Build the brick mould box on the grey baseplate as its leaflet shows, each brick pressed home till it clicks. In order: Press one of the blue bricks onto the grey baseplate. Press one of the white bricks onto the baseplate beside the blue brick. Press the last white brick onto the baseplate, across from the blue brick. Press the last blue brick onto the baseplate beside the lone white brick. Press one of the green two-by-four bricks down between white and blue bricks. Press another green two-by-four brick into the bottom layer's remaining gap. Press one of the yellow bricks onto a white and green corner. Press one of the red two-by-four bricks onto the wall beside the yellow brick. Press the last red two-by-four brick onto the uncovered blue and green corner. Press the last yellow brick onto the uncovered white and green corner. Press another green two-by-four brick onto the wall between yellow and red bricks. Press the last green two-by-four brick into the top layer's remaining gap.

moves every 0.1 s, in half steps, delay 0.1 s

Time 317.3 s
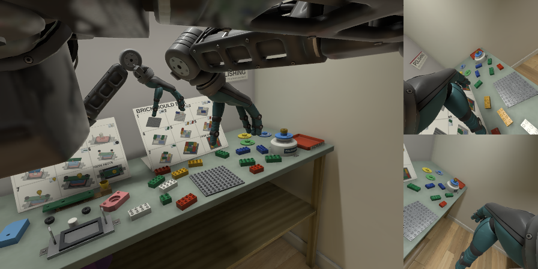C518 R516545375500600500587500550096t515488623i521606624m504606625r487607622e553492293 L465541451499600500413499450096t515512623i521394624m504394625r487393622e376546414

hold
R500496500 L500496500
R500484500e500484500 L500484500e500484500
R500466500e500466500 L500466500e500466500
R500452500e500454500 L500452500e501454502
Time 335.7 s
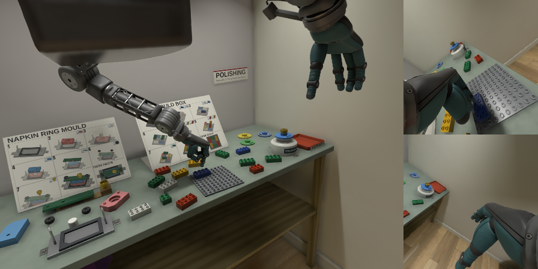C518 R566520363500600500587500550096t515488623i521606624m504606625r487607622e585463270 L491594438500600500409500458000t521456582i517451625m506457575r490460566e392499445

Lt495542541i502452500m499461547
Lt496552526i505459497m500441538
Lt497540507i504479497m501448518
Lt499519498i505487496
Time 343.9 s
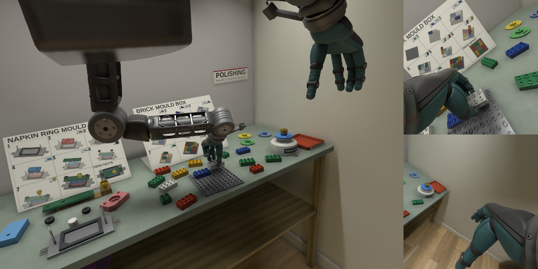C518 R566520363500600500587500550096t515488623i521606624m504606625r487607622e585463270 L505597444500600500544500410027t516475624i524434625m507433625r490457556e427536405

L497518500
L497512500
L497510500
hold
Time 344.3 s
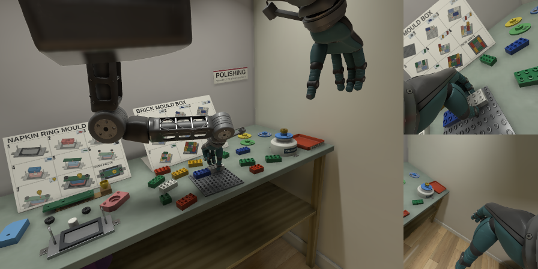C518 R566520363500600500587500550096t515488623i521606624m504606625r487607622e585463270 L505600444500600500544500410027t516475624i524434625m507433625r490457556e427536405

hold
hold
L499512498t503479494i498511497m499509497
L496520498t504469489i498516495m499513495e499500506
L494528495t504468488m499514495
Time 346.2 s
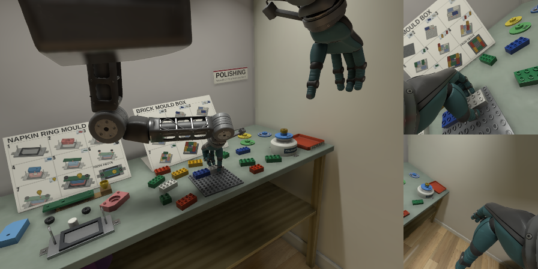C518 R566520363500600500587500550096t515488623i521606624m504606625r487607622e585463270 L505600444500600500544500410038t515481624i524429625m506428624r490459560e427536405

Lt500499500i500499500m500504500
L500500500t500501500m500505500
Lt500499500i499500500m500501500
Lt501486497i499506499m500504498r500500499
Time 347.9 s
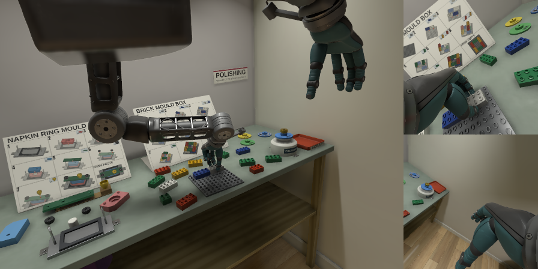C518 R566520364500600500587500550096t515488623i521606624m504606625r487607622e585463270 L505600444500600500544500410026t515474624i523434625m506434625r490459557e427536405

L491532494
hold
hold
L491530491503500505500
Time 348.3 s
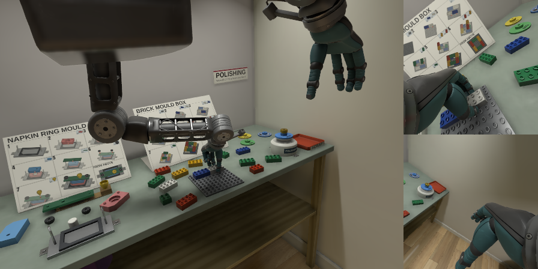C518 R566520364500600500587500550096t515488623i521606624m504606625r487607622e585463270 L505602444501600501544500410025t515475624i523434625m506434624r490458556e427536404

L492532489507500507500
L490534490507500507500
L490534490
hold
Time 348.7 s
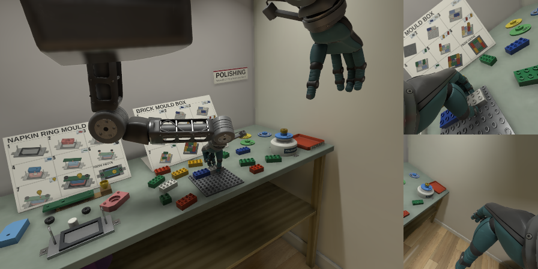C518 R566520364500600500587500550096t515488623i521606624m504606625r487607622e585463270 L505602444500600504544504410026t515474624i523434625m506434625r490458556e427536404

hold
L495516496497500502500t501484496i499508498m500508497r500499500
L498498501491500501500t500501500i500501500m500501500r500501500e498500511
L498494501t500502500i500498500m500498500r500501500
L501494502t500503500i500496500m500496500r500501500
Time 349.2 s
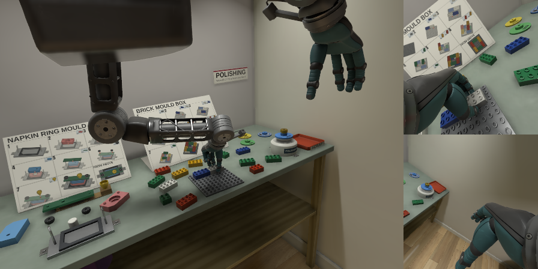C518 R566520364500600500587500550096t515488623i521606624m504606625r487607622e585464270 L505602444500600500544500410027t515476624i523434625m506433625r490458556e427537405

L500486500t500502500i500495500m500495500r500499500
L500478500t500499500i501504500m500504500r500501510
L497482502t501487498i500507499m500507499r500501509
L500492503t500495500i500504500m500504500r500501508
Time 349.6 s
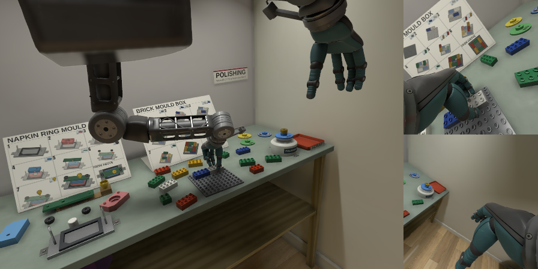C518 R566520363500600500587500550096t515488623i521606624m504606625r487607622e585463270 L504599444500600500544500410033t515478624i523430625m506430625r490459558e427536405

Lt500496500i500502500m500502500r500500503
L500502500t500499500i500502500m500502500
L500504500t501486496i499508498m500508497r500500498
L500506500t500497500i500502500m500502500r501500500
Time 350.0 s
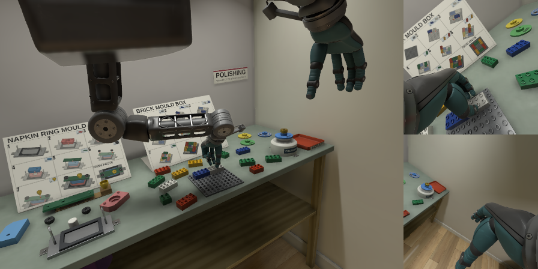C518 R566520363500600500587500550096t515488623i521606624m504606625r487607622e585463270 L504598444500600500544500410021t516471624i524436625m506436625r490460566e426536406

L499512498t500491498i500504499m500504499r500500498
L495520496t500495499r500500497
L493528493t500498500i500502500m500501500
L490534492r500500497
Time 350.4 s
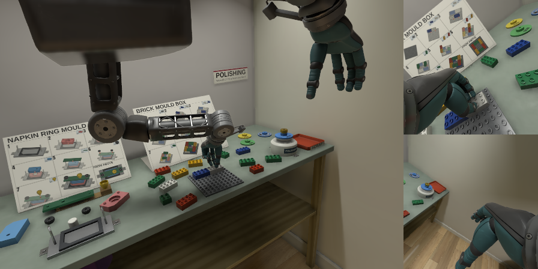C518 R566520364500600500587500550096t515488623i521606624m504606625r487607622e585463270 L504598444500600501544500410011t515466623i523440624m506439624r490460564e426536405

L490536492498502501500r500500497
Lt500500501i500501500m500500501r500499498
Lt500502501i499500500m500499501
Li500499500
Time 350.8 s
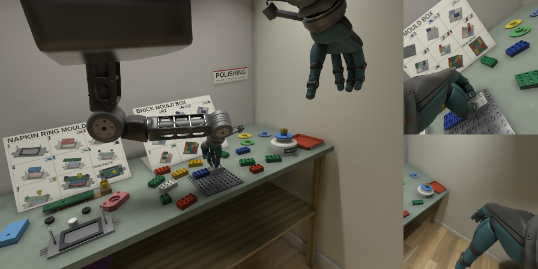C518 R566520364500600500587500550096t515488623i521606624m504606625r487607622e585463270 L505599445502600500543500410012t515466622i524439625m506440623r490459560e425536405

L490532492t500503501r500500502
L494514495t500504502m500498502
L497494495t500503502r500500502
L485478489500496503500t500506502i500497501m500495502r500500502
L468468483501492502500t500511501i500490501m500489501r500501503
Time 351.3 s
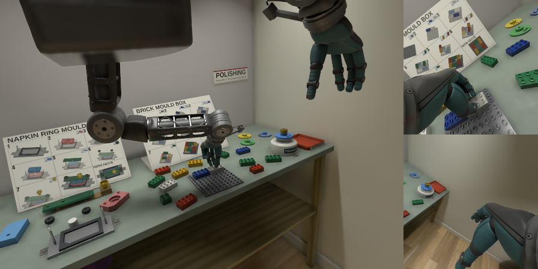C518 R566520364500600500587500550096t515488623i521606624m504606625r487607622e585464270 L504598444501600500543499410015t515468623i524438625m506438625r490459561e425536405

L438474471501486502500t500514500i500486500m500486500r500501504e450484481
L417484458501484502500i500488500m500488500e432476472
L402494451500482500500m500494500e422468462
L399500451500480500500e422464455
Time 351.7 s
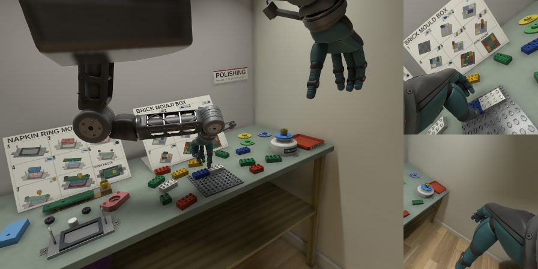C518 R566520364500600500587500550096t515488623i521606624m504606625r487607622e585463270 L493593438500600500551500414041t515481624i524425626m506425625r490460565e416533401

L399500451500480500500e424458455
L405500452501482502500e430456459
L414502458501484502500e440456464
L427508466500486500500e452460470
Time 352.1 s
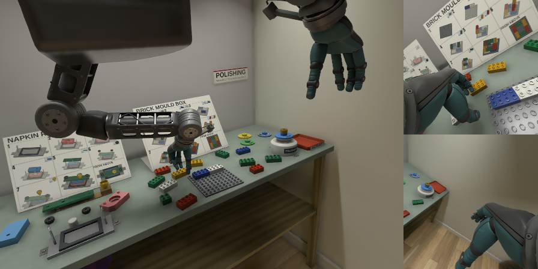C518 R566520363500600500587500550096t515488623i521606624m504606625r487607622e585463270 L472592428500600500562500422046t515484624i524423626m506423625r490460566e400525392

L447514474500488500500e468470479
L466520483e482484485
L484514492498496501500e494494492
hold
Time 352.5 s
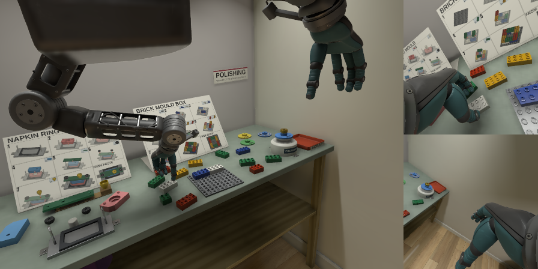C518 R566520363500600500587500550096t515488623i521606624m504606625r487607622e585463270 L460595422500600500568500427046t515484624i524423626m506423625r490460566e392518387

L500500500500500500500
hold
hold
L499514498500498500500
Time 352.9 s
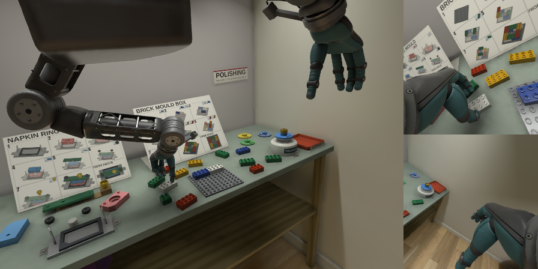C518 R566520363500600500587500550096t515488623i521606624m504606625r487607622e585463270 L459596422500600500569500428046t515484624i524423626m506423625r490460566e392518387

L498526497t500495501i500506500m500505500
L498528497500498500500
L500524500t500495500i500506499m500505499
L501518502t500495500i500507500m500505500
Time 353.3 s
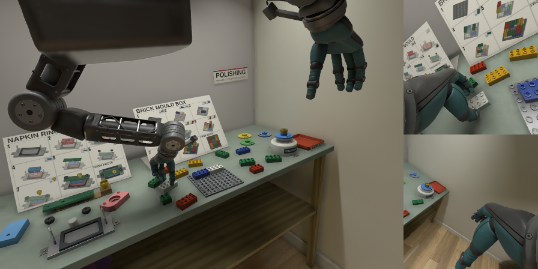C518 R566520363500600500587500550096t515488623i521606624m504606625r487607622e585463270 L459599421500600500570500428039t515480625i524427626m506427626r490460566e393519386

L500512500t500495500i500506500m500505500
Lt500495500i500505500m500504500
L500504500t500500499i500501500m500505500
Lt500500499m500505500
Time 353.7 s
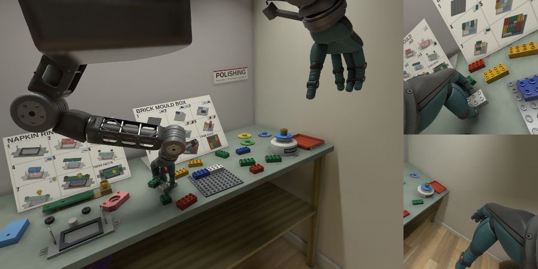C518 R566520363500600500587500550096t515488623i521606624m504606625r487607622e585463270 L459602422500600500570500428029t515477625i524433626m506432625r490460566e394519386

L500502500t500493499i500504499m500502499
Lt501485497i499507498m500503498r500500498
Lt501479495i499510497m500505497r500500497
L500496500m500507497
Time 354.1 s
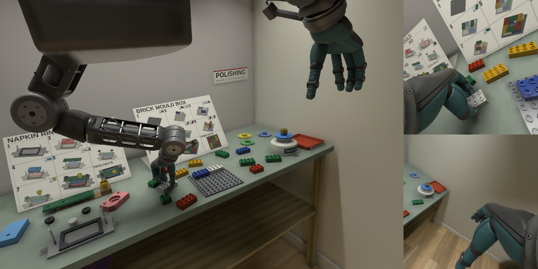C518 R566520363500600500587500550096t515488623i521606624m504606625r487607622e585463270 L459602422500600500570500428028t515476624i524434626m506433625r490460566e394520386

L502476499t502482495r500500497
L509454499500504500500m499508497r500500497e489492505
L537446493500512500500e504506512
L571452489500518500500r500500497e530526515
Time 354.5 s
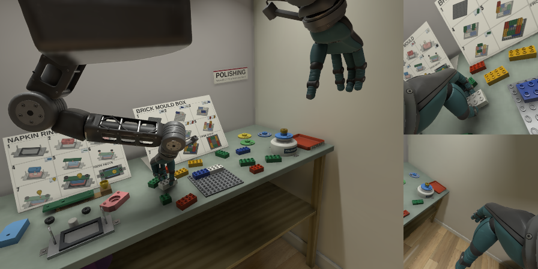C518 R566520363500600500587500550096t515488623i521606624m504606625r487607622e585463270 L460598421500600500569500428027t514475624i524434625m507433625r490460562e393519386

L597468485500522500500
L606484484500522500500
L606496484500522500500i498510497r500499498
L604500485500522500500
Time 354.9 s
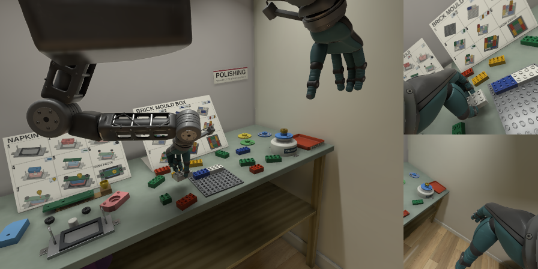C518 R566520364500600500587500550096t515488623i521606624m504606625r487607622e585463270 L477590419500600500558500419027t515475624i524434625m506433625r490460559e403526389

L591502487500520500500
L575506489499516498500t503482495r500499499e558526513
L550516491499510498500
L529522496500506500500
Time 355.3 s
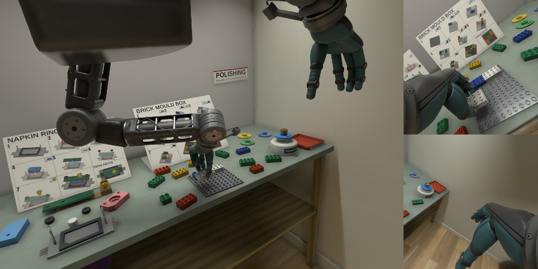C518 R566520363500600500587500550096t515488623i521606624m504606625r487607622e585463270 L497591416500600500546500411027t515475624i523434625m506433625r490459557e417533391

L510516498r500499499
hold
L498500501
hold
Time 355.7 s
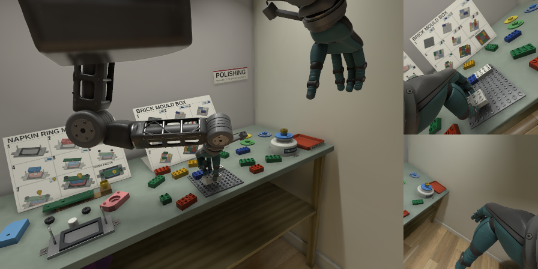C518 R566520363500600500587500550096t515488623i521606624m504606625r487607622e585463270 L500594415500600500543500410027t515475624i523433625m506433625r490457556e421535391

hold
L500500500
L502508499
L503522498
L503528498
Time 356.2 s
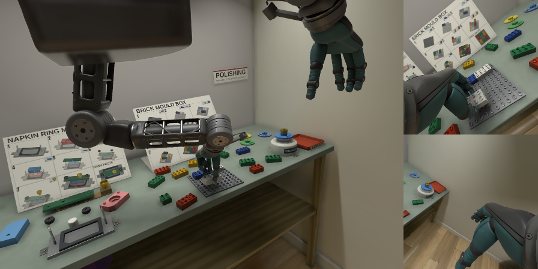C518 R566520363500600500587500550096t515488623i521606624m504606625r487607622e585463270 L501595415500600500543500410027t515475624i523433625m506433625r490457556e421535391

L502524499
L502516499
L499510498
L500506500
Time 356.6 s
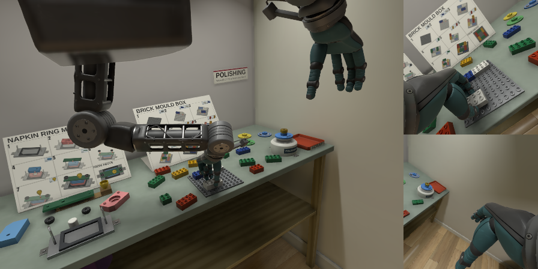C518 R566520363500600500587500550096t515488623i521606624m504606625r487607622e585463270 L501599415500600500544500410027t515475624i523433625m506433625r490457556e422535391

hold
hold
hold
L499508498t502474492i498515496m500511496
L496514498t503468489i498518495m500514495
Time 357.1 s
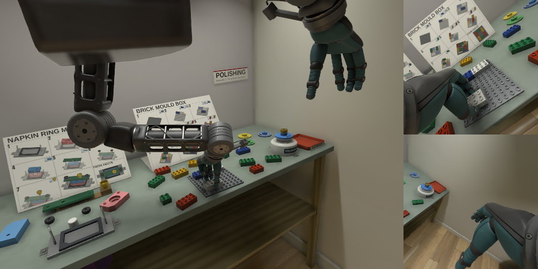C518 R566520363500600500587500550096t515488623i521606624m504606625r487607622e585463270 L501600415500600500543500410027t515475624i523434625m506433625r490457556e422535391

L496518498t503468488i498518494m500514494
L496520498t503475492i499513496m500511496
L498512497t501491498i499504499m500503499
L499502498t500501500i500498500m499498500
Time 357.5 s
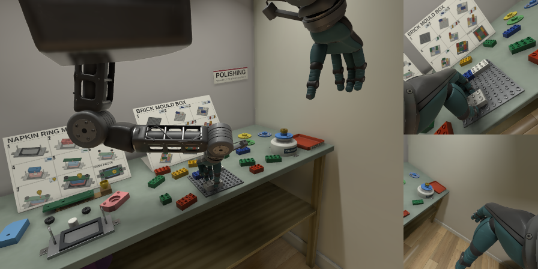C518 R566520364500600500587500550096t515488623i521606624m504606625r487607622e585463270 L501601415501600501544500410026t515475624i524435625m507434624r490457556e422535390

L502500499t500503500i499496500m499496501
L500498500t500503500i500496500m500496500
L498488501
L498478501t500494500i501505500m500504501r500503510
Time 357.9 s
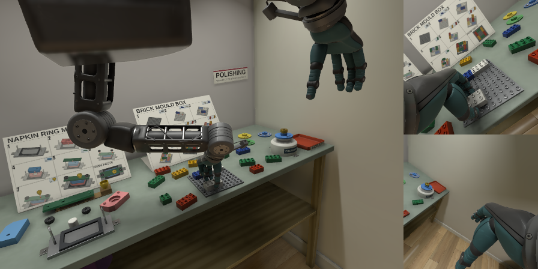C518 R566520363500600500587500550096t515488623i521606624m504606625r487607622e585464270 L501600415500600500543500410033t515478624i523430625m506430624r490457556e422535390

L500480503t500495500i500505500m500503501
L500490503t500495500i500505500m500504501
L498498501t500499500i500501500m500501500
Lt501490498i499506499m500506498r500499500
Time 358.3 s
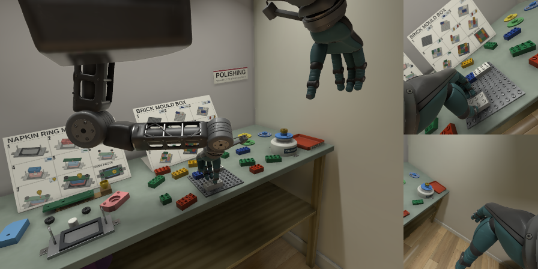C518 R566520363500600500587500550096t515488623i521606624m504606625r487607622e585463270 L501597415500600500543500410024t515473624i524435625m506433625r490460565e421535390

L500504500t500498500i500501500m500502500r500500501
L500506500t500493499i500504499m500504499r500500499
L497512500t501487496i499506498m500507498r500500497e499500508
L494520499t501486496i499507498
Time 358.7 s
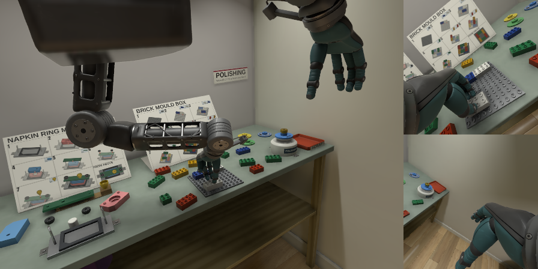C518 R566520363500600500587500550096t515488623i521606624m504606625r487607622e585463270 L501597415500600500544500410015t515468623i524438625m506437625r490460565e421535390

L492528499t501493498i499505499m500504499r500500497
L490536497t500498500i500501500m500501500r500500497
L490532497
Lt500499500r500499497
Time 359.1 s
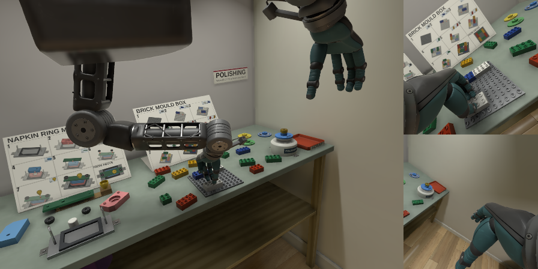C518 R566520364500600500587500550096t515488623i521606624m504606625r487607622e585463270 L501598416502600500544499410014t515467623i523439625m506438624r490460561e421534391

Lt501500501i500501500m500500501
Li501500500r500499499
L492528496t501498501i500501500m500501501
L493512497t501499501
L498494501t501500501
L509480516t500504501i500497500m500498500r500500502
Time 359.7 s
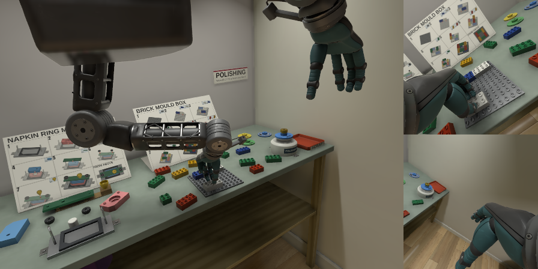C518 R566520364500600500587500550096t515488623i521606624m504606625r487607622e585464270 L501598415502600499544499410014t516467623i524438625m506437625r490459559e420535391

L521470534501502502500t499511501i500490500m500490500r500501505
L535474561t499515501i500484500m500485500r500501506
L545486581500502500500t500513500r500501505
L551494594500502500500i500493500e550512550
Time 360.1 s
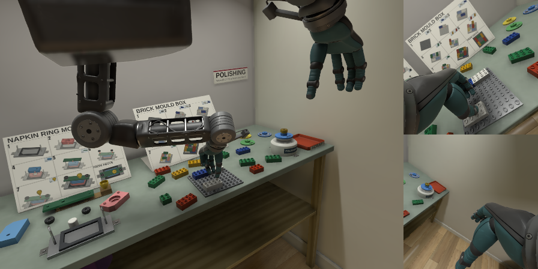C518 R566520363500600500587500550096t515488623i521606624m504606625r487607622e585463270 L504594422500600500543500410032t515476624i523430625m506429625r490460563e424536394

L554498597t500503500e552508554
L552498598500502500500e554506552
L552498595e555502550
L552498595502502499500e553496565
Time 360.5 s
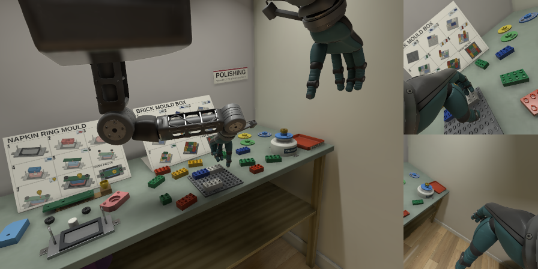C518 R566520363500600500587500550096t515488623i521606624m504606625r487607622e585463270 L515593442499600500542500409046t515484624i523423625m506423625r490460566e435538404

L554498597500502497500e553490575
L552500598e556486568
L552500595500502500500
L553500592500504500500
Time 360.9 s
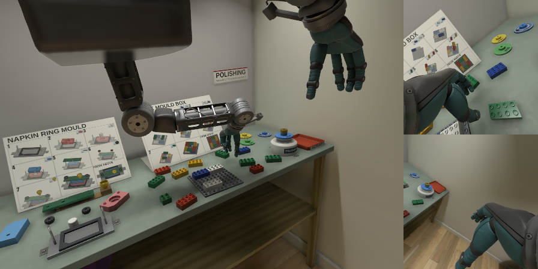C518 R566520364500600500587500550096t515488623i521606624m504606625r487607622e585463270 L526593462500600500541500409046t515484624i523423625m506423625r490460566e447536418

L550500592
L543500582
L537504567
L526512548
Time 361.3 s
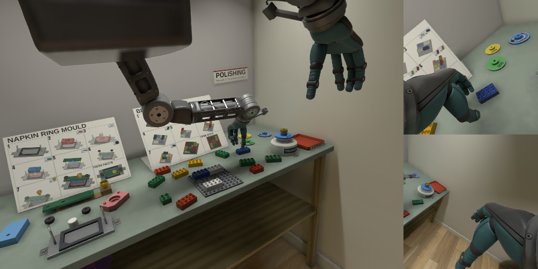C518 R566520364500600500587500550096t515488623i521606624m504606625r487607622e585463270 L536593481499600500539500408046t515484624i523423625m506423625r490460566e461532427

L517518532
L508514514
hold
L500502500
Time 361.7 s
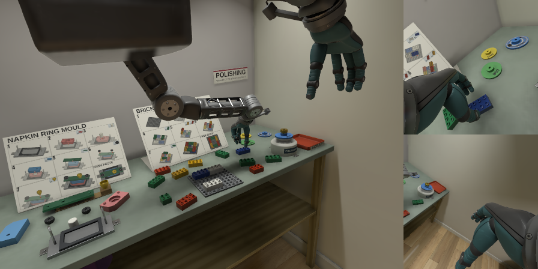C518 R566520363500600500587500550096t515488623i521606624m504606625r487607622e585463270 L540596489499600500539500408046t515484624i523423625m506423625r490460566e468529430

hold
hold
L502510496499504498500
L503520493499508498500t500494500i500504500m500505500
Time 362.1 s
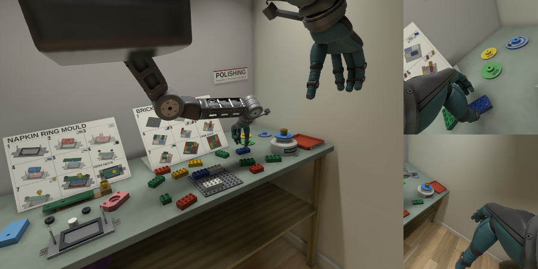C518 R566520363500600500587500550096t515488623i521606624m504606625r487607622e585463270 L540596489500600500539500408046t515484624i523423625m506423625r490460566e468529430

L501526494500506500500
L500524497i500504500
L503516500t500496500i500504500m500505500
L501510502t500496500i500504500m500505500
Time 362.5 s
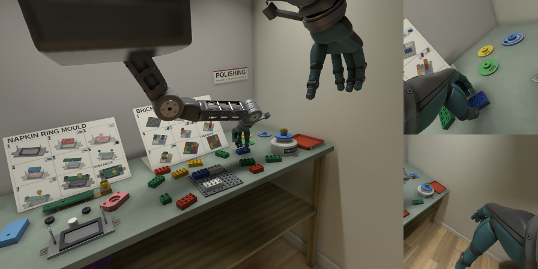C518 R566520363500600500587500550096t515488623i521606624m504606625r487607622e585463270 L541601488500600500535500406036t515478624i523427625m506427625r490460566e468529430

L501506502t500496500i500504500
L498506501t500496500i500504500m500505500
Lt500501500i500504500m500499500
Lt500497499i500501500m500501499
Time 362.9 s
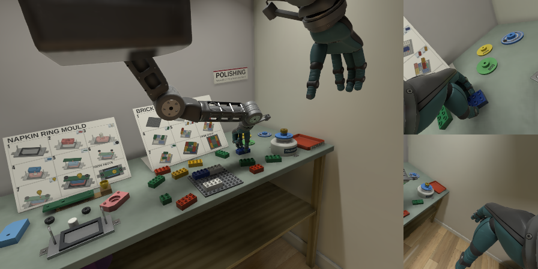C518 R566520363500600500587500550096t515488623i521606624m504606625r487607622e585463270 L541602488500600500535500406029t515476625i523431625m506432625r490460566e469529430

L499502498t501489497i500502499m500504498r500500498
Lt501482496i499505499m500507498r500500497
L500496500t501482495i499507498m500508497
L500476500r500500497
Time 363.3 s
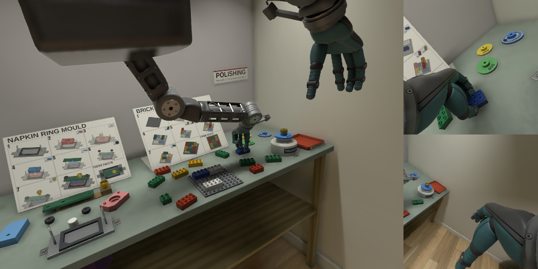C518 R566520363500600500587500550096t515488623i521606624m504606625r487607622e585463270 L541602488500600500535500406028t515474624i524432625m507432625r490460564e469529429

L497456495t501484496i499509498m499509497r500500497
L488446469i499508498e462512495
L477450440500498500500r500500497e451520483
L468466417500496500500
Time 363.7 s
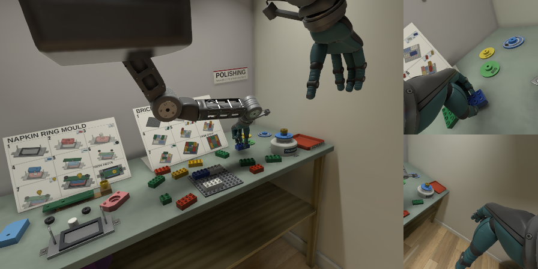C518 R566520364500600500587500550096t515488623i521606624m504606625r487607622e585463270 L540595486500600500536500407027t515474624i523432625m506432625r490460561e464530429

L463482406r500499497
L461494403500496503500
L461498403500496503500
L464500403500496500500r500499499
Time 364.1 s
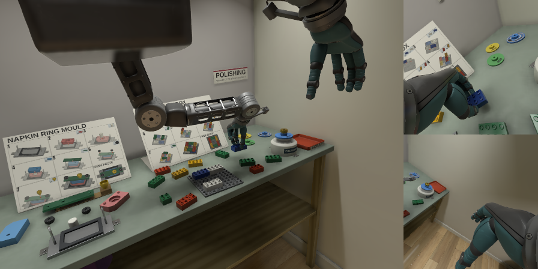C518 R566520363500600500587500550096t515488623i521606624m504606625r487607622e585463270 L533590467500600500538500407027t515474624i523432625m506432625r490459558e453535421

L461502403500496500500e456512458
L461502403498496501500e458508458
L462502404498496501500r500499499e463506455
L465502405500496500500e465504454
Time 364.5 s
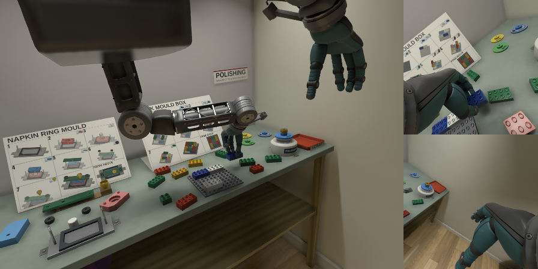C518 R566520363500600500587500550096t515488623i521606624m504606625r487607622e585463270 L525589447500600500541500409027t515474624i523432625m506432625r490458557e444538411

L464502410501496502500
L469504424500496503500
L475508437498496501500
L484516457
